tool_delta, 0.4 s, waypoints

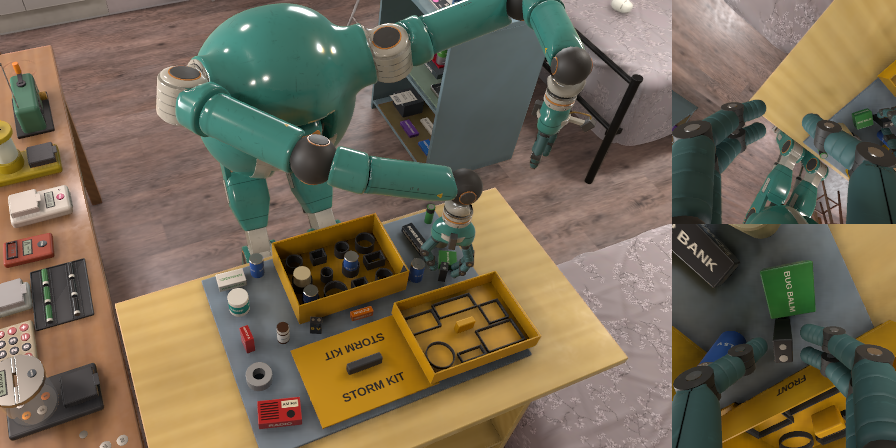R 276 1143 847, -1 100 -10, 98 -1 -19, 29, tips 0 -24 146, 12 22 146, -12 22 146. L 472 964 1021, 0 100 0, -47 0 -88, 32, tips 0 25 146, 12 -24 147, -12 -24 147. Base. Camera 1893, 2 76 64, 100 -3 0

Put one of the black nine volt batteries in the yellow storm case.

R499500491500500496501t500500500i500501500m500501500 Lt500500500i500500500m500500500
